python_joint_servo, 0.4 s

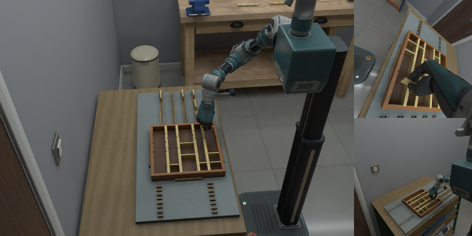R joints 20 41 -50 118 45 -73 -21, 373 -72 925, 1 -25 -97, 27 93 -24, 1, tips 15 38 124, 24 53 126, 6 54 125, -10 42 56, -22 41 51. Torso joints 863. Base. Camera 574 1251 2147, -3 -75 -66, -100 6 -2
arm.servo_j([0.346, 0.719, -0.865, 2.067, 0.790, -1.279, -0.360])
arm.gripper.move(0.001)
arm.move_thumb(0.015, 0.038, 0.124)
arm.move_index(0.024, 0.053, 0.126)
arm.move_middle(0.006, 0.054, 0.125)
arm.move_ring(-0.010, 0.042, 0.056)
arm.move_little(-0.022, 0.041, 0.051)
torso.move(0.863)
base.move(0.000, 0.000, 0.000)

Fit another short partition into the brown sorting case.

arm.servo_j([0.391, 0.638, -0.960, 2.034, 0.771, -1.322, -0.460])
arm.gripper.move(0.000)
arm.move_thumb(0.017, 0.056, 0.118)
arm.move_index(0.022, 0.044, 0.122)
arm.move_middle(0.005, 0.047, 0.121)
arm.move_ring(-0.011, 0.042, 0.056)
arm.move_little(-0.021, 0.041, 0.051)
